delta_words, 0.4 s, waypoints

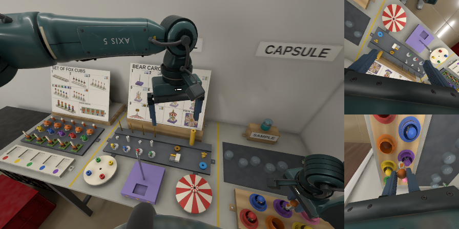R 387 501 163, 25 97 2, -5 -1 100, 22. L 10 268 303, 0 100 0, -98 0 -17, 110. Base. Head -10 40. Camera 628, 0 64 77, 100 0 0

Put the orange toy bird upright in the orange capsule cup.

R left 32 down 26 near 35 tipaway 0 close 6 L right 0 B499500500 E499500
